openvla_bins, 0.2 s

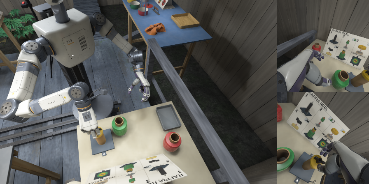R -214 187 740, -4 60 80, 35 76 -55, 33, tips 15 23 124, 24 70 125, 6 73 125, -10 40 66, -21 39 59. L -12 23 829, -43 88 19, -83 -47 31, 76, tips 15 -1 125, 24 -92 126, 6 -92 125, -10 -40 66, -22 -39 60. Camera 906, 4 -60 -80

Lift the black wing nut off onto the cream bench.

128 129 130 128 128 128 79 128 127 128 128 128 128 128 127 128 128 128 128 128 128 128 128 128 128 128 128 128 203 128 128 128 128 128 128 128 128 128 128 128 128 128 128 128
